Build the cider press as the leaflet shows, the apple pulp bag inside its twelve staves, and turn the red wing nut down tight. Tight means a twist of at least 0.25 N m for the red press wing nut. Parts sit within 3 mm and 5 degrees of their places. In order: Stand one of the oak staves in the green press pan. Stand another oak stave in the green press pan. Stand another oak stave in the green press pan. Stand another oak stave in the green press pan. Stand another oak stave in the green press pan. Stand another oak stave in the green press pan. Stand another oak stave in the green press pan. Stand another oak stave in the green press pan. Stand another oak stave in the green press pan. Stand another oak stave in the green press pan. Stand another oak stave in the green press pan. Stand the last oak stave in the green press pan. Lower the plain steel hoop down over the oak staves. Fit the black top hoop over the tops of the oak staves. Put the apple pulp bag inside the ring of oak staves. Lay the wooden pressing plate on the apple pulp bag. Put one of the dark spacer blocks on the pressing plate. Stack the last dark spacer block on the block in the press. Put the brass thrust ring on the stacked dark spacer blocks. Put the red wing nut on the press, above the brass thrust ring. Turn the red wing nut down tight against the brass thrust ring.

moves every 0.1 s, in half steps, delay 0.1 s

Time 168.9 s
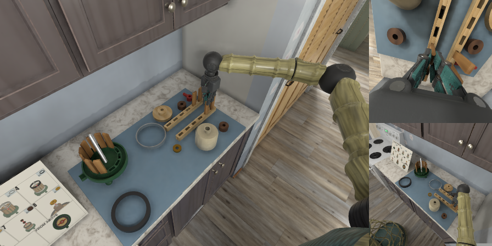C552 R531698446500600500429500570009e646632408

hold
R499482497
R499462497
R496444495
R489436491
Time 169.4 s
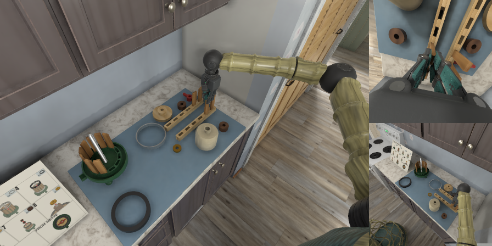C552 R531694446500600500429500570009e646631408

R469442474e478490505
R450450456
R430464442
R421472434
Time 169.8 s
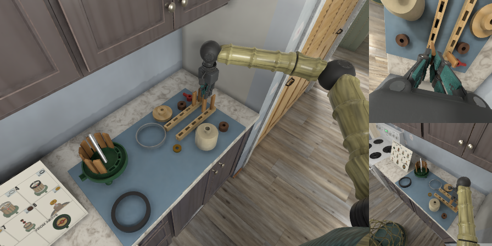C552 R525682440500600500428500570009e642628409

R419484430502502501500
R417492429
R417498429e424502504
R417498429e428504502
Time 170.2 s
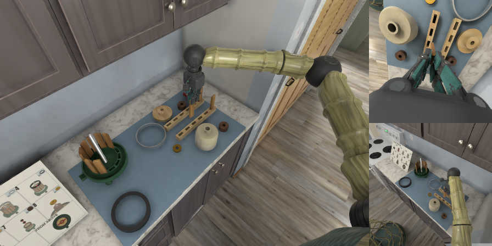C552 R510678428500600500429500571009e628625411

R417500429500502500500e425502500
R417496429
R418500427
R417498429
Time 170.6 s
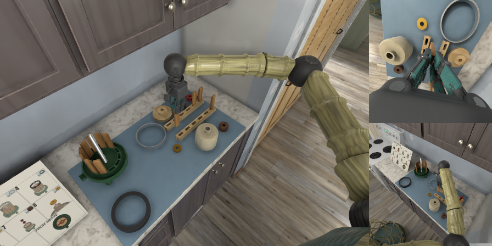C552 R490678410501600500430500571009e611625410

R417500429499502502500e418504488
R417500429
R419500430
R417496429
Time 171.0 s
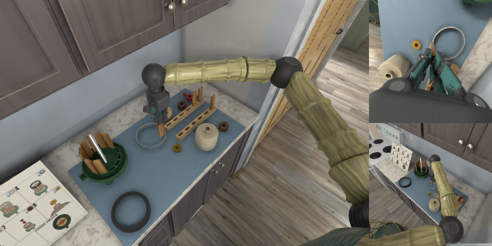C552 R474678396500600500431501572009e592625408

R417498429502502501500e413498473
R417500429e415502470
R419500430e413504466
R419498430
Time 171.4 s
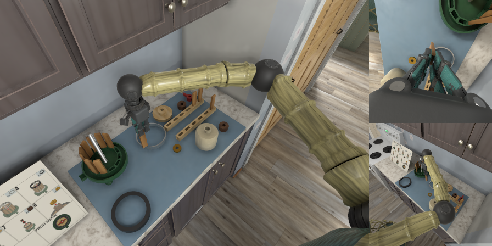C552 R456678381501600500431500573009e573624402

R417500429
R419500430501502503500
R426498437
R439498447
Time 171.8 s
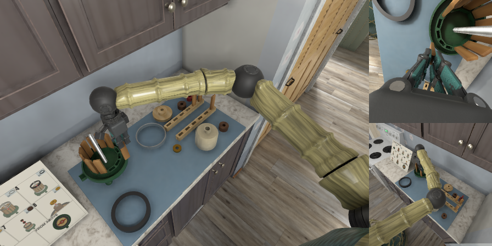C552 R436678364500600500432501573009e554624393

R457498463e457502470
R474498477500500500500e474504481
R489498491e486508491
R497500498e497502498
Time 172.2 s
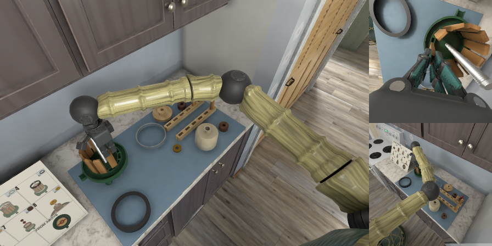C552 R427678355500600500432500573009e543624386

hold
hold
hold
hold
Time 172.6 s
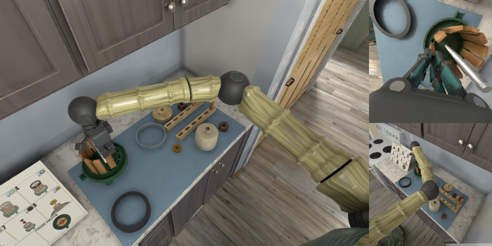C552 R426678355500600500432500573009e543624385

R496498495
R489498491
R489498491
R493500493
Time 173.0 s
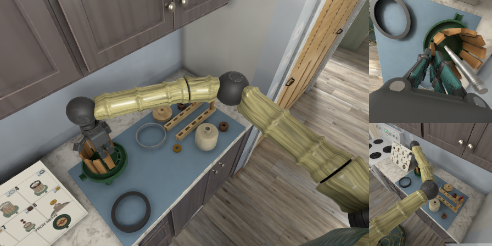C552 R425678354500600500432500573009e542624385

R498502496
R499506497
R501510498
R499514497
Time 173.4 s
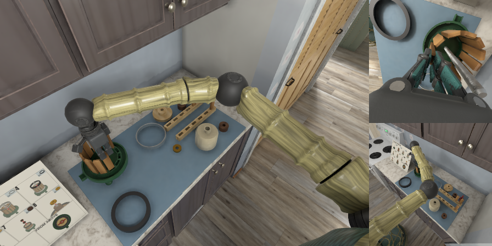C552 R424679353500600500432500573009e541624384

R500518500
R500522500
R500522500
R501518498
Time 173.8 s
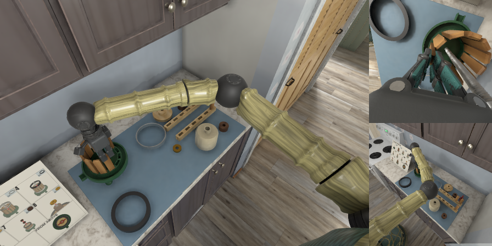C552 R424683353500600500432500573009e541626384

R499510497
R499504497
hold
R500500500
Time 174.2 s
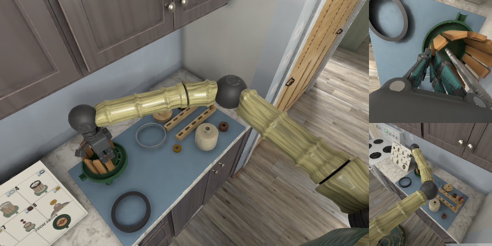C552 R424685353500600500432500573009e540627384

R500500500
hold
R500500500500500500517
hold
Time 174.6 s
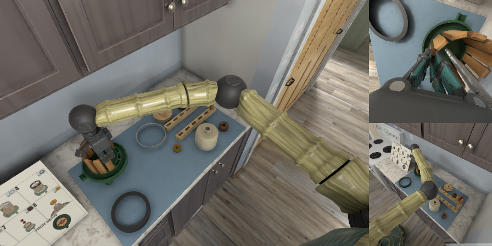C552 R424685353500600500432500573009e541627384

hold
hold
R499496497
R499482497
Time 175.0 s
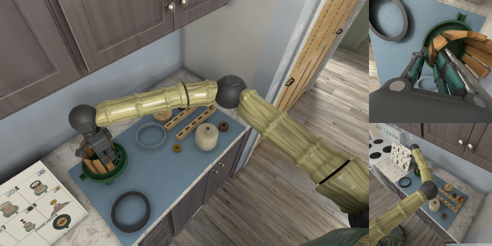C552 R424685353500600500432500573026e541627384

R500468500
R505462503
R513466513
R531478534
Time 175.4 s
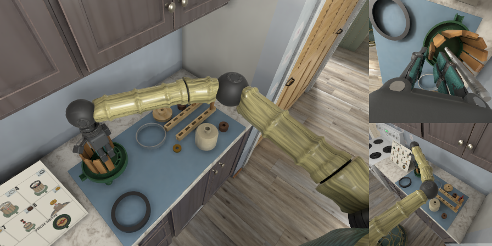C552 R424679353500600500432500573026e541624384

R550492555500498500500e552504538
R564500571
R570502580
R572504581
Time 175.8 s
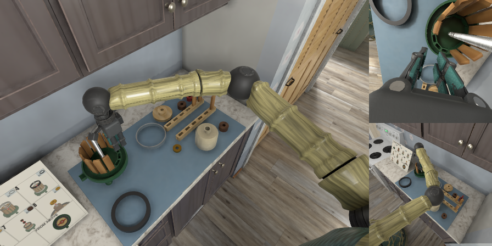C552 R434677364500600500431500573026e552623391

R570508580
R569510582500498500500e575510535
R569512582e572514532
R571512583e576512529
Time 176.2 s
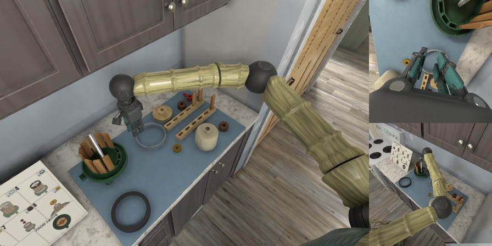C552 R449678382499600500431499572026e569624400

R569510582499498497500e572504524
R570510580e572506522
R569512582e571506519
R569512582e568508517
